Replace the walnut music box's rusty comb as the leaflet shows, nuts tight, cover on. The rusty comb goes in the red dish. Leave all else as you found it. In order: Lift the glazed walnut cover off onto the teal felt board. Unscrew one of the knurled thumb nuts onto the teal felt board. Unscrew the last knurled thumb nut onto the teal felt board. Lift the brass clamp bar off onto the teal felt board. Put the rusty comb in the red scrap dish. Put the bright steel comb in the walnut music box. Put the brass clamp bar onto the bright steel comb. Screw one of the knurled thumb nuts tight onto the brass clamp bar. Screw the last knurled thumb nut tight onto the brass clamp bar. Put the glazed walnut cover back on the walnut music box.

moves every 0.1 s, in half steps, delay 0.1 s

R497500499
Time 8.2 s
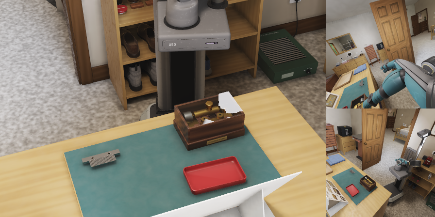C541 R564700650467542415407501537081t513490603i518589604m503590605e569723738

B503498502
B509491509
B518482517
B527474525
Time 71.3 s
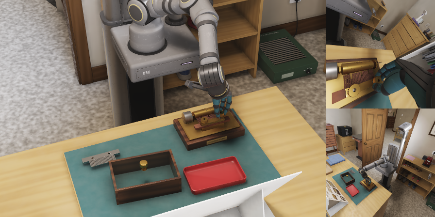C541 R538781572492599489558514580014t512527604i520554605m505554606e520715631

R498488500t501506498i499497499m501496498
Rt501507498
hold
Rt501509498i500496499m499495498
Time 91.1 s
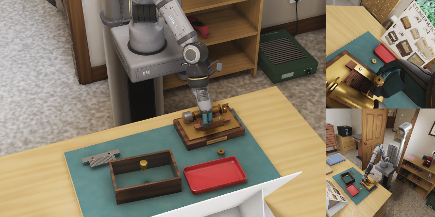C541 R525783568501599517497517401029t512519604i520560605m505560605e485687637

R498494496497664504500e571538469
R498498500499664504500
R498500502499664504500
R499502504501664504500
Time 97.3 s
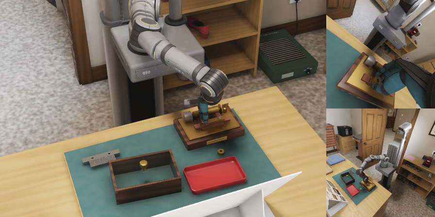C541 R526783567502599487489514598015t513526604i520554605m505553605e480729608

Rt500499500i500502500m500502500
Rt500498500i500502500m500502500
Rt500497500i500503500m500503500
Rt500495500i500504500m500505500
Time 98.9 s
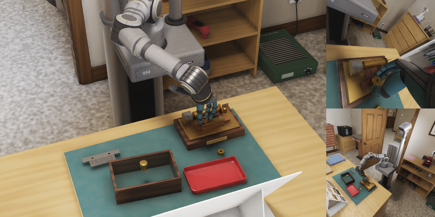C541 R526782567489599488569516570029t513519604i521561605m505560605e463726610

R500498500501664496500e439406562
R500500500501664496500
R500502500499664496500
R498502500500662498500
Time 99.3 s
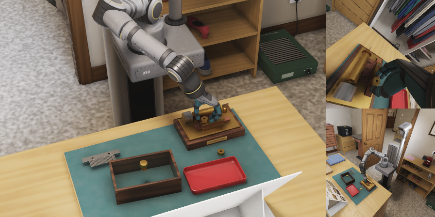C541 R526782568484599501598516492029t513519604i521561605m505560605e452712619

R496502501498662498500
R496496497498662496500e654392585
R495490495494664497500
R497484492494664497500
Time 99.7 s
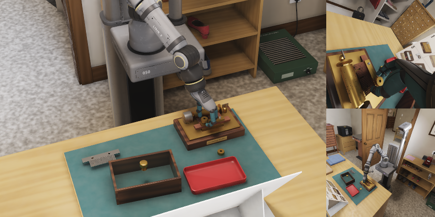C541 R526784569489598514557518420029t513519604i521561605m505560605e469691631

R497484492494664499500e600490524
R497488492494664501500e578514496
R497492494494664503500
R498498498496664502500
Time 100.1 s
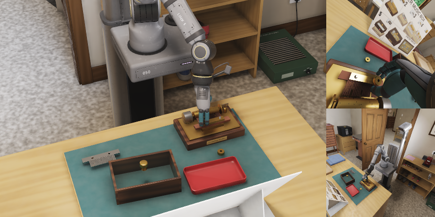C541 R526782568505599516475517405029t513519604i521561605m505560605e486687636

R498500502499664504500
R499502504501664504500
R499502504500664502500
R501502504500662502500e537578445
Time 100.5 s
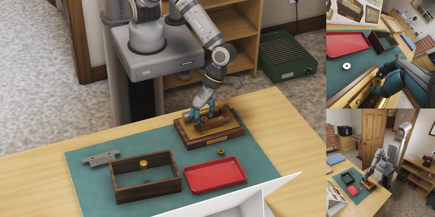C541 R526782567515599506410516459029t513519604i521561605m505560605e496695630

R501504504502662502500
R501504504502648500500t500505500i499495500m500495500
R499502504502626500500
R500500502502590500500i500495500m500495500
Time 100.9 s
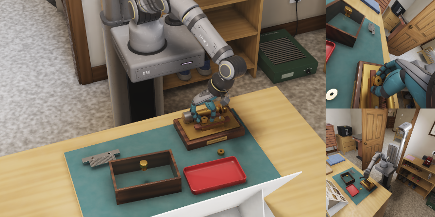C541 R526783567514599493410516542028t513519604i520560605m505560605e501706622

R500498502502552500500m500498500
Rt501509498i499495499m500495498
R500500500500510500500t502523491i498488496m500488495
Rt504535482i497481493m499482491
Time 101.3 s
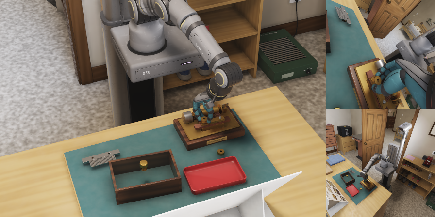C541 R526783568510599489433515573018t513525604i520556605m505556605e501711620

Rt503528487i498484494m499486493
Ri498483494m500486494
Rt503526488i497485495m501487495
R498498500500486500500t502521491i497488496m501490496
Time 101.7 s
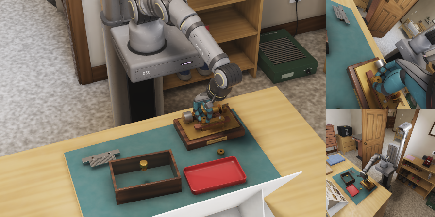C541 R526783567510599488434515574013t513528603i521554605m504553604e501711619

R496496499500462500500t501517493i497490497m499492497
R496496499500426500500t501513496i499492498m499494498
R496496499500390500500t500510497i499494499m500495499e494452529
R498496498500362500500t500509498i499495499m500496499
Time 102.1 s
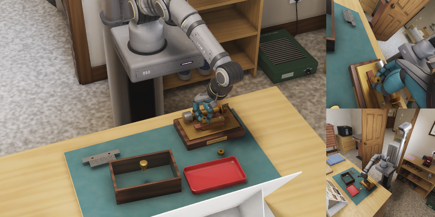C541 R526783568512599490423515562014t513527604i520554605m505553605e501709621

R498496496500346500500t500507498m501497499
R499498496500340500500t500506498i500496499
R499498496500338500500t500505498i500497499m500498499
R500498498500340502500e450436549
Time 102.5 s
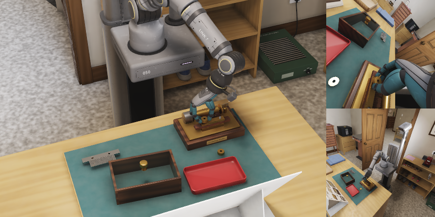C541 R526783568516599501402516492016t512526604i520554605m505554605e499699627

R500498498500344502500t502509498i499496499m500496499
R502498500500350500500t503515495i499494498m500494497
R502498500500358500500t503520493i499491497m500492497
R502498500500368498500i499492497
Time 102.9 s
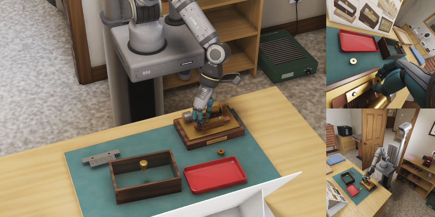C541 R525783568509599513441516421015t513525604i520553605m505553605e491690634

R502498500498376498500i498491497
R502498500498386498500t501518494
R502498500498392500500t501516495i498492498e428506485
R500498500500398500500t501515495i499492498m500493498
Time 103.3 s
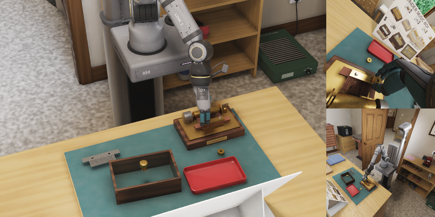C541 R525783568498599516512516402014t513526604i520554605m505553605e480687636

R500498500500400500500t501513496i499493498m500494498
R500500500500400498500t500511496
R500498500500396498500t500510497i499494498m500495498
R500498500500390498500t500508498i499495499m500496499
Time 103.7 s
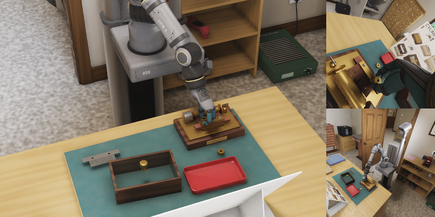C541 R525783568490599512561516422015t513526604i520554605m505553605e465693630

R500498500502382498500t501510498
R500498500502372498500t501512496i499494498m500495498
R500498500502362498500t501511496
R498500500500354498500t501509498i500496499m501496499e496620436
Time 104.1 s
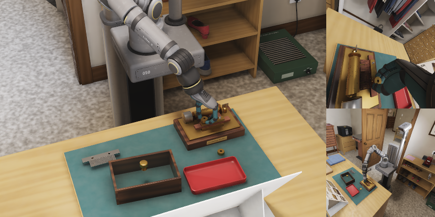C541 R525783568484599504595516473015t513526604i520554605m505553605e453710620

R498500502500346498500t500508498m501497499
R498500502502342500500t500513496i499494498m500495498
R498500502502338500500t500511496
R498502502502338500500t499509497i499494498m500496498
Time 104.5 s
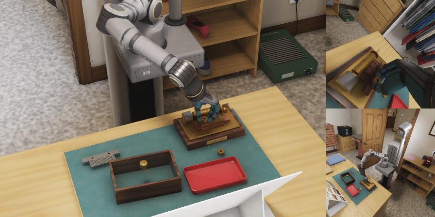C541 R525782567486599493590516541015t513526604i520555605m505554605e456722613

R498500502502336500500t499507498i499495499
R498500502500348502500t499510497i499493498m500495498e605526483
R498500502500372502500t500514496i499491498m500492498
R498500502501408504500t500514495m500492497
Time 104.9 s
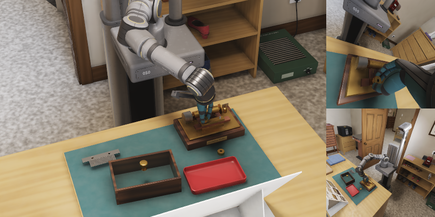C541 R525783567497599485527515595015t513526604i520555605m505554605e472728608

R498498502501446504500i499492498
Rt500508498i499497499m500497499
Rt500501500i500501500m500501500
Rt500499500i500502500m500502500
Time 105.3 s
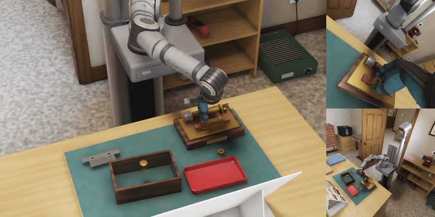C541 R525783568502599485488515598015t512526604i521553605m505553605e479729608

R500498500500498500500i500502500m500502500
Rt500499500i500503500m500503500
Rt500498500i500503500m500503500
Rt500496500i500504500m500504500
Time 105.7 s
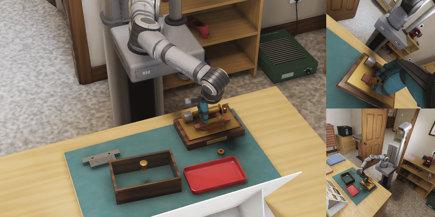C541 R525782568502599485487515598019t512524604i521556605m505556605e480729608

hold
hold
Rt500498500m500501500
R498500500500512500500
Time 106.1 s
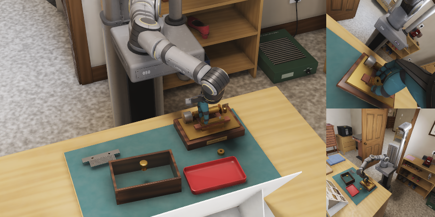C541 R526782568502599485486515598027t512520604i521560605m505560605e480729608

R500498500500536500500
R500496500500572500500
R500496498498608500500e432490505
R500496498500636500500
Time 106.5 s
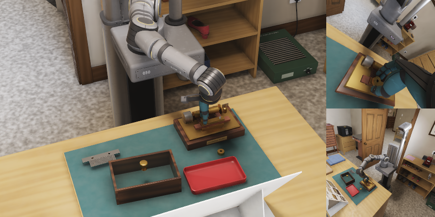C541 R526782568498599485508515598028t512519604i521560605m505560605e478729608

R500496498500652500500
R502496500500660498500e389462532
R502496500500664498500
R500496500499664496500
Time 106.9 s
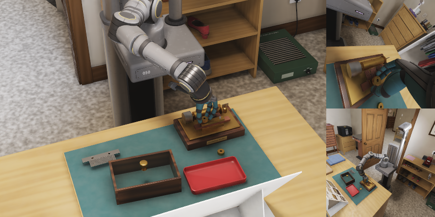C541 R525782567486598489576517563028t512519604i521560605m505560605e463725610

R500498500501664496500
R500500500501664496500
R500500500499664496500e526370573
R498502498500662498500
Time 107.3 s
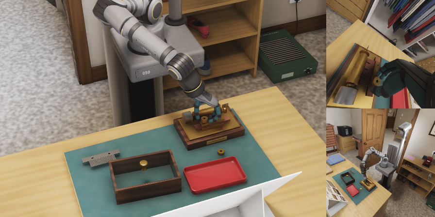C541 R525782568483598503597518481028t512519604i521560605m505560605e453712619

R496502501498662498500
R496498499498662498500
R495490495496664497500
R497486492494664497500
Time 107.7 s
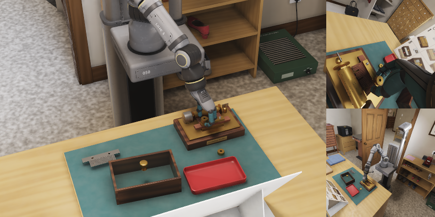C541 R525784569490598517548519414028t512519604i521560605m505560605e468692630

R497486492492664499500e600488524
R497488494494664501500e580512498
R498492496494664503500e570530479
R498498498497664504500e566544465
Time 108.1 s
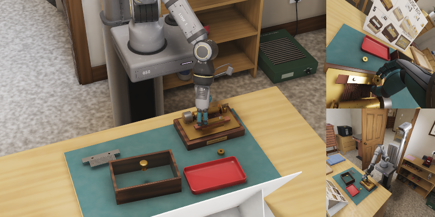C541 R525782568509598516455518412028t512519604i521560605m505560605e488689635

R498500502499664504500
R499502504501664504500
R499504506502662504500
R499504506502662504500
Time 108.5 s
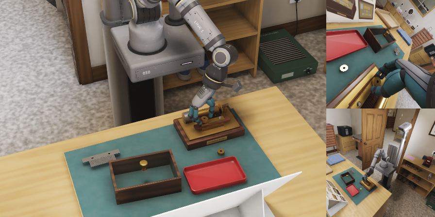C541 R525782567517599505407517469028t512519604i521560605m505560605e495694630

R501504504502662502500e528576448
R501502504500648502500t500505500i499495500m500495500
R501502504500626502500
R500500502502590502500i500495500m500495500
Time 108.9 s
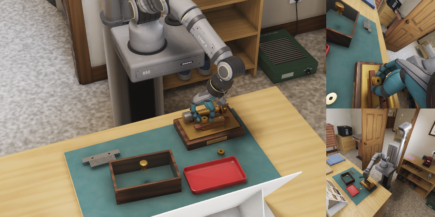C541 R526783568514599492414517549024t512521604i520558605m505558605e500706623

R500500502502554500500t501503499m500498499
Rt502517495i499492498m500492497
Rt504530486i497485494m499486493
R498498500500502500500t505534482i497482492m499484492
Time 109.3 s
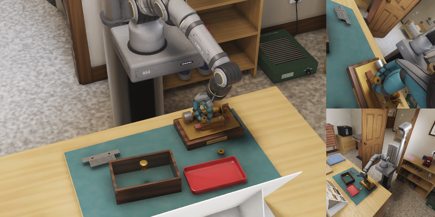C541 R526783568511599488434516573016t513526604i520554605m505554604e500710620

Rt504531484i498483493m499487493
Rt503530486m500487495
R498496500500486500500t503527488i497485495m501489496
R496496499500462500500t502523490i497488496m501492497
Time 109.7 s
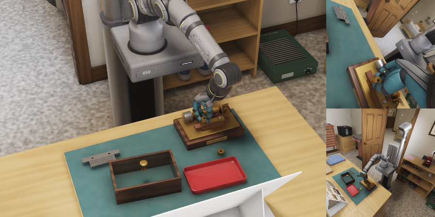C541 R526783568511599489433516573013t513527604i521553605m504552604e500710620

R496496499500428500500t501518494i497491498m501494498
R496496497498390498500t500512496i499494498m500496499e492452529
R496496497498362498500t500508498i499495499m500498500
R498496496500346500500t501506499i499497499m500499500
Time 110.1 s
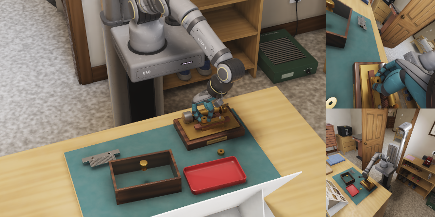C541 R525783568516599494407517533015t512526604i520554605m505553605e500704623

R499496496500340502500t501504499
R499498496500340502500i499498500m501500500
R499498496500342500500e450438547
R502498498500344500500t502507498i500497499m501498499
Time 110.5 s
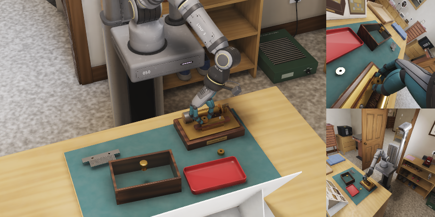C541 R525782567515599507409516461017t511524604i520554605m505554605e497696629

R502498498500350500500t502509498
R502498500500358500500t501511498i500495499m500496499
R502498500498366500500t501514496i499494498m499495498
R502498500498376500500t501515495i499493498m499494498
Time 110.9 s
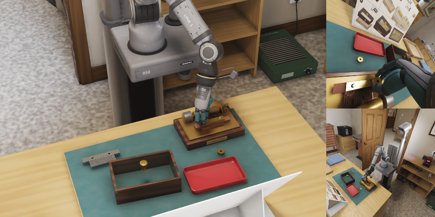C541 R525782568506599516465517408016t513525605i520553605m506554605e488689635

R500498500498386498500t501512496i499494498m500495498e435496496
R500498500500394498500t500509498i499495499m500496499
R500500500500398498500t500508498
R500500500500400500500i499495499
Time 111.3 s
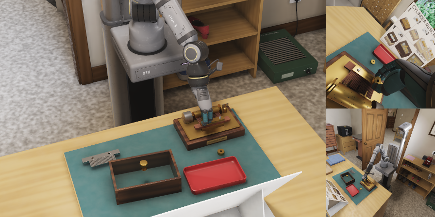C541 R525782568495599516525516405016t513525604i520554605m505554605e479687636

R500500500500400500500t500507498i499495499m500497499
R500498500500396498500t500506499i499496499
R500498500502390498500t500504499i499497499m500498500
R500498500502382498500e403610438
